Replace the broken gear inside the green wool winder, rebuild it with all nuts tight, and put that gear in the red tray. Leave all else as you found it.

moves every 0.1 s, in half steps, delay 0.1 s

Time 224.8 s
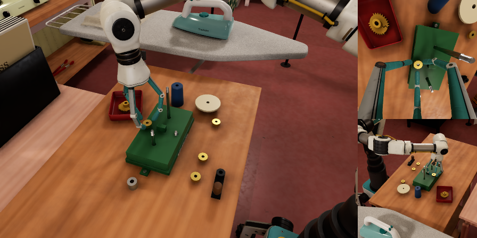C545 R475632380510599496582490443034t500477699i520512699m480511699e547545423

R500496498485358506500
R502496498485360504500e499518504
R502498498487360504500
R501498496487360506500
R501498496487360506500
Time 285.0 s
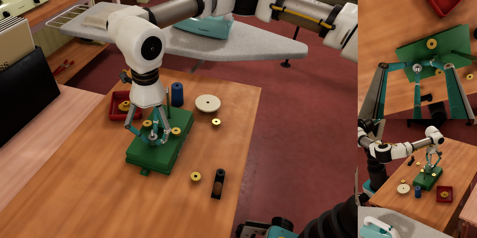C545 R482632363500600500594500534020t500484698i514508699m486508699e546557425

R502512498
R502510498
hold
hold
Rt500507498i490496497m512493496
Rt500503499i497499499m504498499
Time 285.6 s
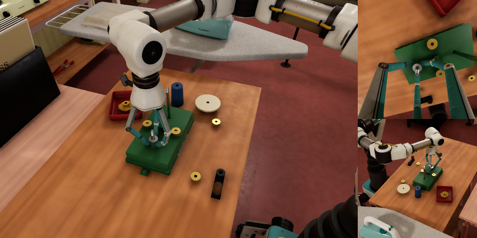C545 R482634363500600500594500534021t500483699i514508699m485509699e546558425

R500498498t500499500i501500500m499500500
R500494498500498500500t500499500i501501500m499501500
R500482498t500498500i501501500m499501500
R501464496t500498500i502501500m498501500
R503438496500502500500t500495500i505503500m495503500
R505420495500504500500t500495500
R518416490500506500500i504502500
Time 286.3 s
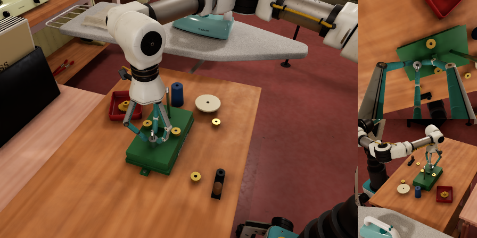C545 R482628363500600500594500535031t500479699i519511699m481511699e546556425

R535424483500506500500t500498501
R561444472500506500500e520462513
R584460462e522474517
R604482454500506500500e525480522
R617498448500506498500
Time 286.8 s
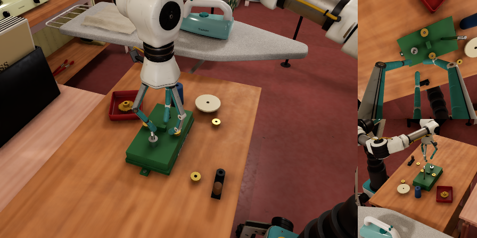C545 R492615358499600500595501531036t500476700i521512699m479512699e549547426

R621516447500506498500
R621528447500506498500
R615542448500506498500
R606550452500506498500
R584554462500506498500
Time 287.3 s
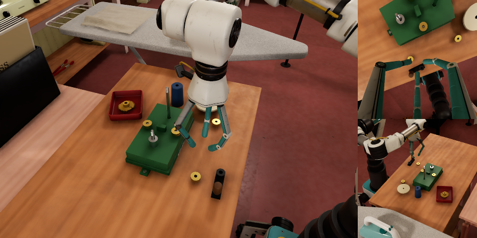C545 R517620348499600500596501526036t500476700i521512699m479512699e552547429

R563552471498506498500
R539544481
R520534489
R509518493500502500500
R503508496
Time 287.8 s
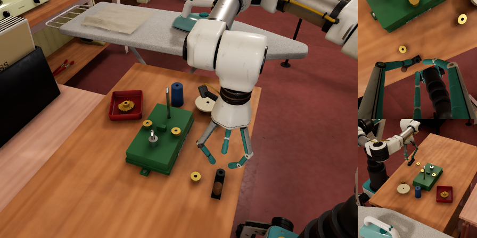C545 R528630343500600500597500523036t500476700i521512699m479512699e551551429

hold
hold
hold
R499510496500498500500
R499524496
R499542496500496500500
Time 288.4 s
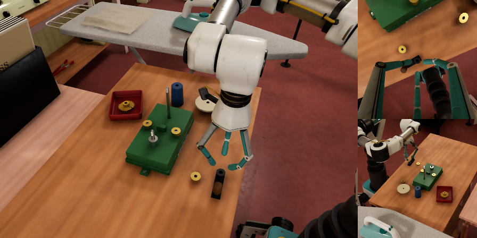C545 R528632343500600500597500523036t500476700i521512699m479512699e550552429

R498552498500496500500e498522502
R500552498e498526502
R500546498
R501534496500498500500
R502524498
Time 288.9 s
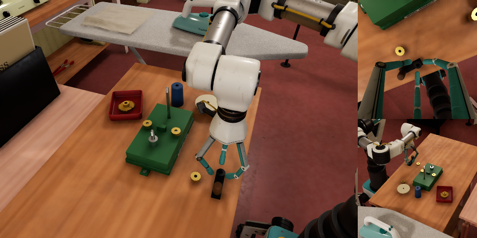C545 R528642343500600499597500525036t500476700i521512699m479512699e549557428

R500514498
hold
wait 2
Rt500503500i498499501m502498500
Rt500509500i494497501m507496500
Rt500512500i490495500m510494500
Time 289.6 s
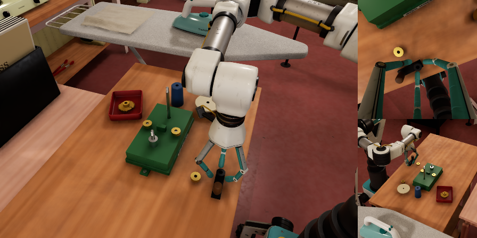C545 R527644343500600499597500526036t500476700i521512699m479512699e549559428

R503498496502498500500t500502500i498499500m502499500
Rt500506498i491495497m508495497
R500496498t500514494i482489492m518490492
R498482498500500500500t500522491i472484487m527484487
R494466501500502500500m527485488
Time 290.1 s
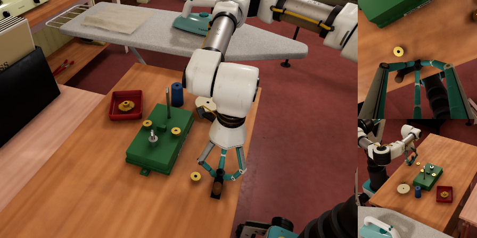C545 R528644343500600500596500527019t500486699i514508699m486508699e548559428

R477442509t500519493m528484488
R457426518498502502500
R431416529
R414416536
R403420541498500500500
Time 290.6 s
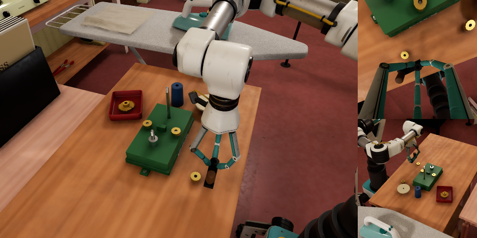C545 R521633346499600499597501525017t500487698i513507698m486509699e551554430

R397424544498500500500
R393430545496500501500e503478496
R390438547i473487488m527483487
R395450546
R403462541498500502500
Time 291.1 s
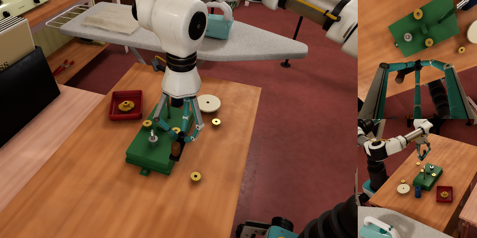C545 R499618355500600497597501525017t500487698i513508698m486508699e552549429

R419484533
R438502525497500504500
R464516515
R483518506
R496514499
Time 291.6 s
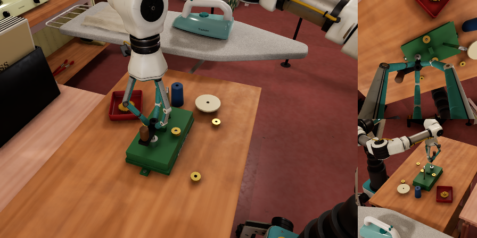C545 R483615362499600495597502525017t500487698i513508698m486508699e549549426

hold
hold
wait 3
R500498498
hold
R498500500
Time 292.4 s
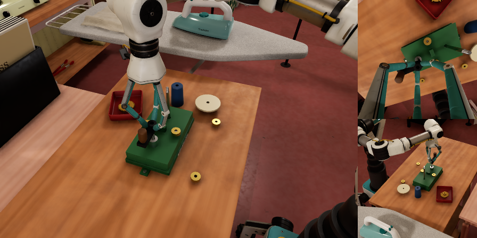C545 R482617363498600495597503525017t500487698i513508698m486508699e549550426

R498504500t500517494i473487488m528484487
R500508500
R500510498
R502510498
R502510498
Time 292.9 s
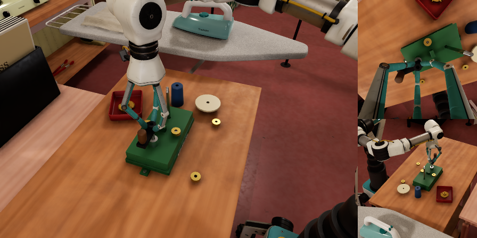C545 R481619363498600495597503525017t500487698i513508698m486508699e549551426

R502510498
R500510498
R501510496
R501512496
R501512496
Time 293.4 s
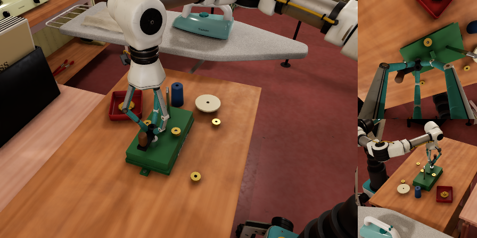C545 R482621363498600495597503525017t500487698i513508698m486508699e549552427

R500512498
R500510498
R500510498
R500510498
R500510498
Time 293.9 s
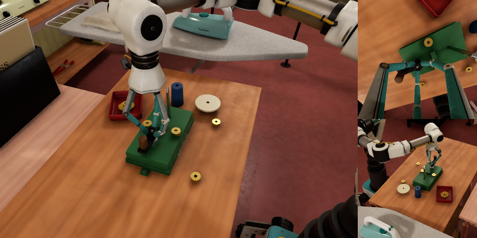C545 R482624363498600495597503525017t500487698i512508698m486508699e548554427

R500510498
R500512498i473488488m529485486
R500510498
R500506498
hold
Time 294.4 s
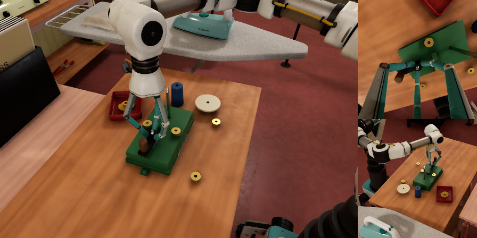C545 R481627363498600495597503525017t500487698i512509698m486508699e548555427

R502500498
hold
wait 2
Rt500508497i486494495m515492494
Rt500501500i500500501m500500501
Rt500499500i501500500m499500500
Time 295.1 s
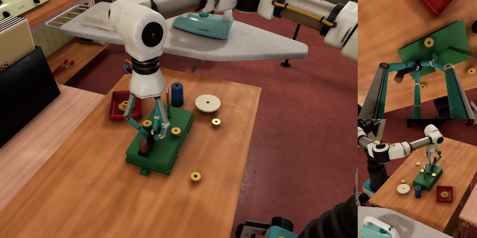C545 R482627363498600495597503525017t500487698i512509698m485508699e548556427

R500494498500498500500t500499500i502501500m499501500
R500480498t500498499i502501499m499501499
R503464496500496500500t500498500i502501500m499502500
R507452491502488500500t500491501i507503501m495504500
R516448486502478500500i507503501
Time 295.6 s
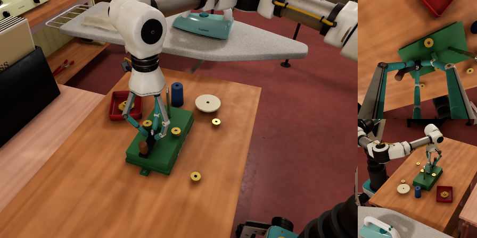C545 R482625363498600495596503526024t500484698i515510698m482510699e549555427

R528456476502466500500t500493501
R537466469502458500500
R546482464502452502500i501500500
R548496462502450502500i501500500e504492503
R550510463504450501500e502500502
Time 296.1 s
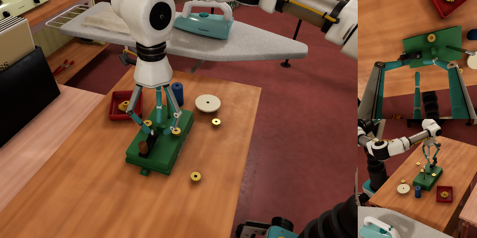C545 R487617359499600496587503548038t500475699i522513699m478513699e549551426

R548516462504450501500
R546520460502452500500
R546524462502450500500
R546528464502450500500
R543532466502450500500
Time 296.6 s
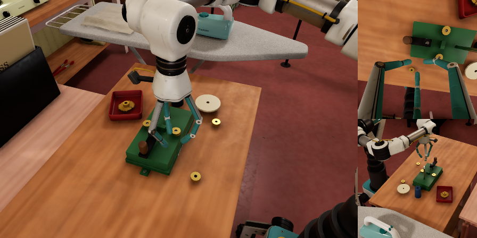C545 R497620351499600497564503577039t500475699i522513699m478513699e548551426

R541534467502452500500
R541538469502452498500
R538540471502452498500
R536542471502450498500
R532544472502452500500
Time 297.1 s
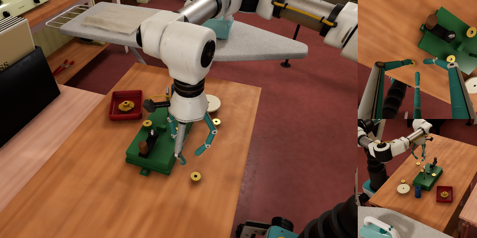C545 R506628345500600499533501594039t500475699i522513699m478513699e547556425

R528548476502456500500
R519544482502468500500
R511536492500482500500
R505520495500492500500
R502508498
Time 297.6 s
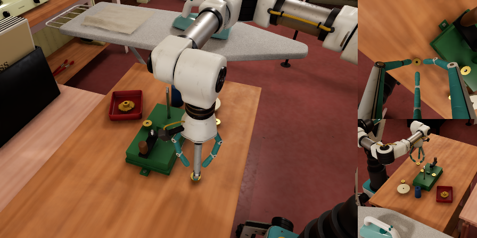C545 R511638341500600500505500600039t500475699i522513699m478513699e545561423

hold
hold
hold
R501510496
R499520496
R499532496
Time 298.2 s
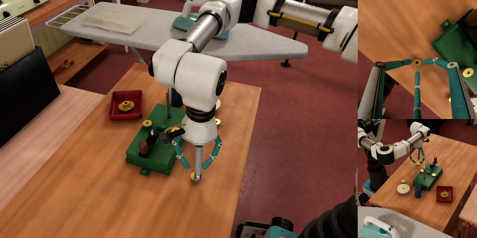C545 R511639341500600500504500600039t500475699i522513699m478513699e545562423

R498534498
R500530498
R500520498
R502510498
hold
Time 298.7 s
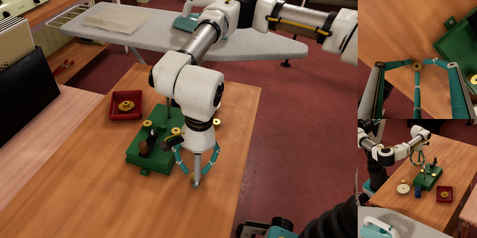C545 R511646341500600500504500600039t500475699i522513699m478513699e544565423

hold
R501500496
hold
hold
R500498498
Rt500502500i498499500m502499500
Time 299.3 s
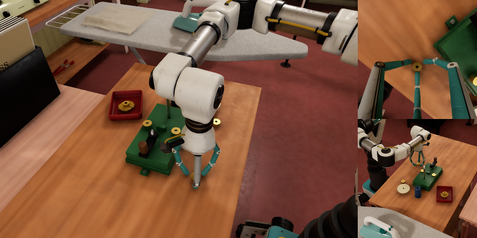C545 R511646341500600500504500600039t500475699i522513699m478513699e544566423

Rt500508500i493496500m507496500
Rt500511500i490494500m510494500
R500498498500498500500t500503499i496497499m504498499
Rt500506498i491495497m509495497
Rt500512495i485491493m516491493
R500494498t500514495i483491493m517489493
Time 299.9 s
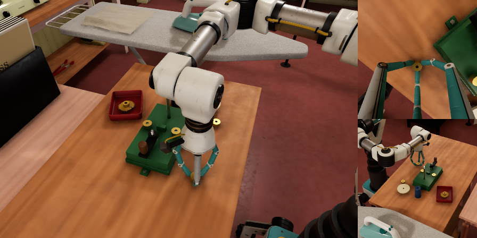C545 R511646341500600500503500600024t500481699i516509699m484510699e544566423

R500482498i484491494e502484502
R496464501500496500500
R484438510500484500500i485490494
R466418523500470500500
R446404539500460500500
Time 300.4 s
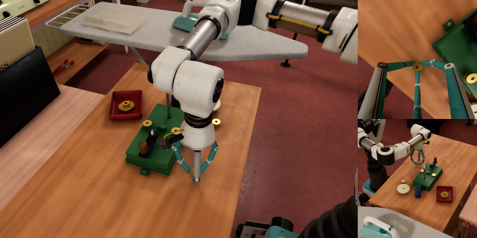C545 R510642342500600500500500600021t500483698i514509698m485509698e545562423

R432402551502456500500
R421406557502454500500
R417414561500452500500
R417428559500450500500
R421444557500452500500
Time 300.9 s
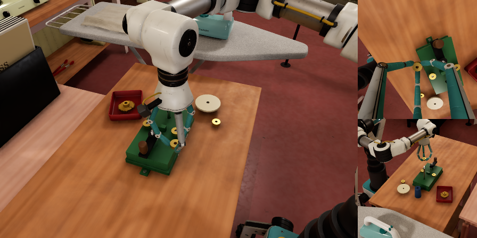C545 R496622352500600500469500595021t500483698i514509698m485509698e547554425

R437470548502452500500
R451494535502456500500i485489494m515488493
R471512520502468502500
R485520508502476502500
R496516501500456502500
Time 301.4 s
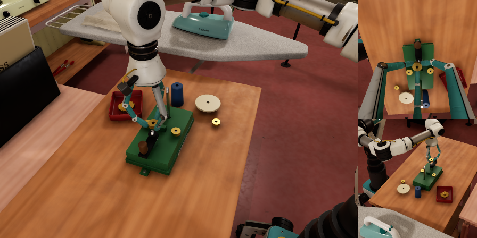C545 R483617362501600500440501580021t500483698i514508698m485509698e546553424

R500506498500422500500
R500500498500396500500
R501498496502388500500
R501498496500406500500
R503498496500432500500
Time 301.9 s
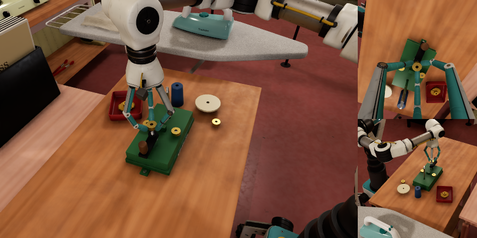C545 R482619363500600500408500538021t500483698i514508698m485509698e546555424

R502498498500462500500
hold
hold
Rt500513496i486490494m514488494
hold
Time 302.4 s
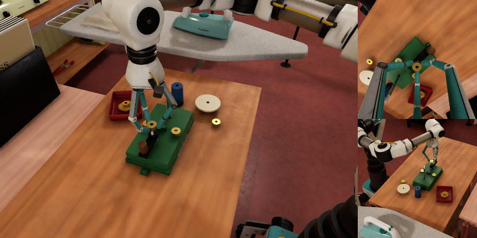C545 R482619363500600500400500508021t500483698i514508698m485509698e546556424

hold
R501498496
R501500494
R501502494e498498498
R501504496e500498500
R501506496
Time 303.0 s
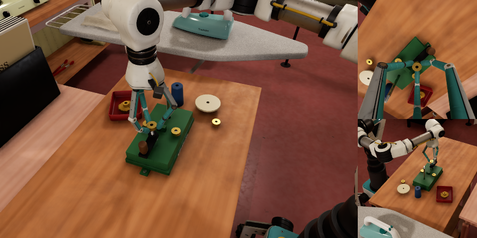C545 R482619362500600500400500508021t500482698i514508698m485508698e545556424

R500508498
R500508498
R500510498
R500510498
R502510498
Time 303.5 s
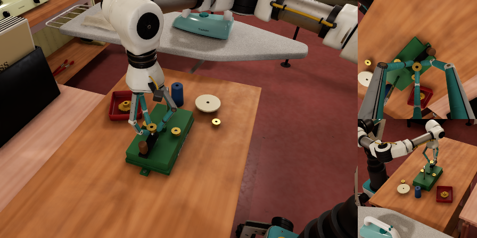C545 R482621362500600500400500508021t500482698i514508698m485508698e545556424

R502506498
R503502496
hold
hold
Ri486489494m514487494
hold
hold
R503498496
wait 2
Rt500514496i485488494m516487493
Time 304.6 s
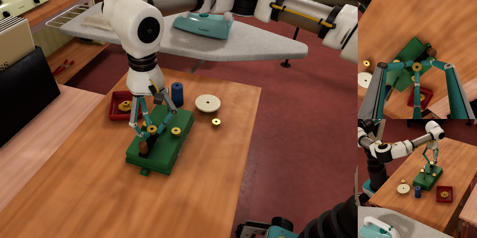C545 R482623362500600500400500508021t500483698i514508698m485508698e545557424

R504496499500504500500
R504496499500512500500
R504496499500530500500
R502496498500566500500
R503496496500602500500
R503496496500628500500
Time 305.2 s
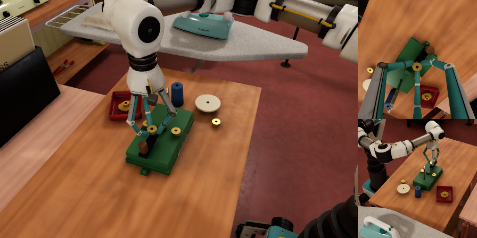C545 R482623363500600500405500531021t500483698i515508698m485509698e546557424

R503496496500640500500
R503496496500644500500i484488493m515485493
R503496496500644500500e502490500
R503496496500644500500
R503496496500644500500
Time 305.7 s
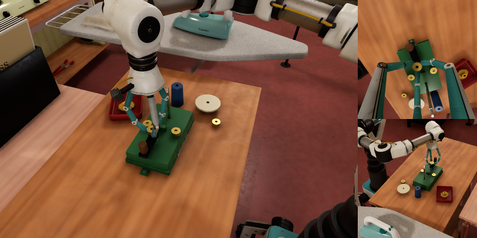C545 R482623363500600500475500597021t500483698i515508698m485509698e546556424

R503496496500644500500
R503496494500642500500
R503496494500642500500
R501496494500642500500
R501496494500642500500e499486496
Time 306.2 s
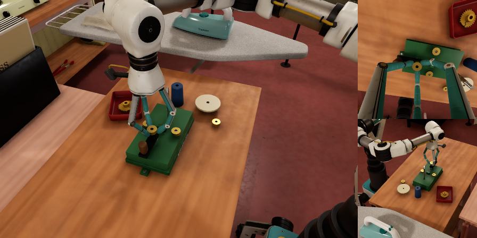C545 R482623363500600500571500571021t500482698i515507698m486508698e546554424

R501496496500642500500
R501496496500642500500
R501496496500644500500
R501496496500644500500i483489493m514485493
R499496496502642500500
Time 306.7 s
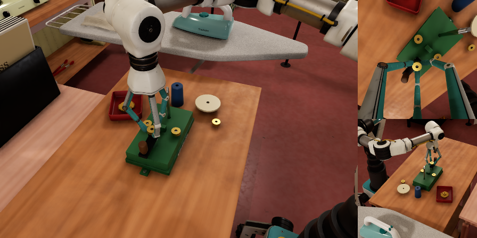C545 R482623363500600499597500475021t500482698i515507698m486508698e547551424

R499496496502642500500
R498496498500642500500
R500496498500642500500e502486498
R500496498500642500500
R500496498500642500500
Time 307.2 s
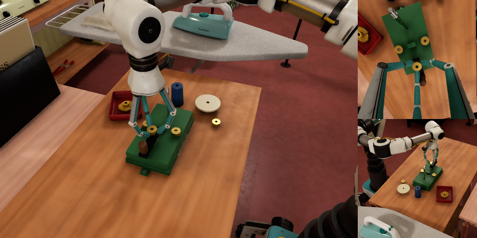C545 R482623362500600500528500404021t500482698i515507698m485508698e547549424

R500496498500640500500
R500496500500622500500
R502496500500598500500
R502496498500562500500
hold
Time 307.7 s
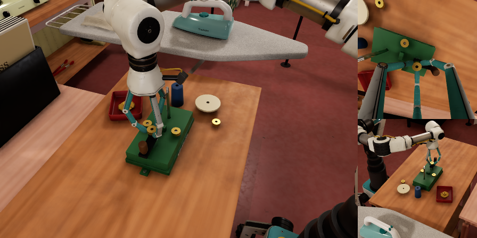C545 R482623362500600500443500418021t500482698i514507698m485508698e547546423

hold
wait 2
Rt500511496i488492495m511488495
R502492498500498500500t500504499i496497499m504496499
R502486498500490500500t500499500i501500500m499500500
R502480498500474500500t500499500i501500500m499500500
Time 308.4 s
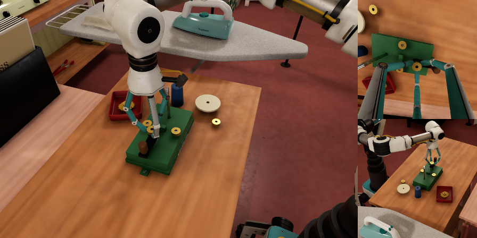C545 R482623362500600500437500422022t500482698i514508699m484508699e547545423

R502482498500438500500t500498500i502500499m499500499
R500490498502400500500t500498500i501500499m499501499e500502500
R500498498502374500500i502501500m498501500
R500498498500364500500t500498501i503502501m497502501
R501498496500360500500t500498501i503503501m498502501
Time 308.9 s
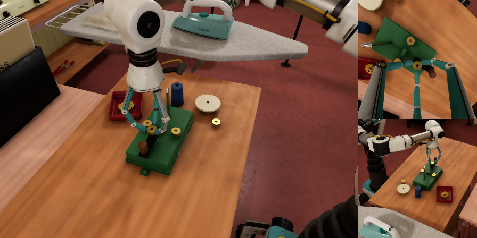C545 R482621363500600500481500402028t500479699i517509698m482509698e547545423

R500498498500360500500
R501500496500360500500t500499500
R501498496500360500500t500499500i501501500m499501500
R503498496500360500500
R500498498500360502500
